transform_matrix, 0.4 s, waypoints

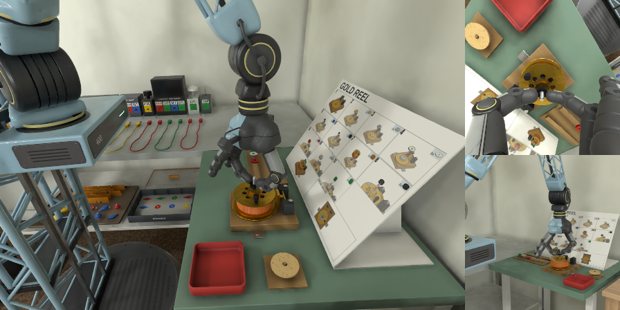R 540 -178 87, 1 0 -100, -64 77 -1, 13, tips 0 -20 158, 30 111 168, 0 16 160, -30 111 167. Camera 444 -643 420, 9 88 -47, 99 -12 -4
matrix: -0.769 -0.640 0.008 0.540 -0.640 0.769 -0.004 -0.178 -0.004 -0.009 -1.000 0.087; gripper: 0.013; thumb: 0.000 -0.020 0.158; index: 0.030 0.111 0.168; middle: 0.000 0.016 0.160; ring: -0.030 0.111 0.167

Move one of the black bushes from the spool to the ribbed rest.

matrix: -0.769 -0.639 0.008 0.541 -0.639 0.769 -0.004 -0.178 -0.004 -0.008 -1.000 0.118; gripper: 0.000; thumb: 0.000 -0.016 0.157; index: 0.030 0.098 0.175; middle: 0.000 0.012 0.157; ring: -0.030 0.098 0.175
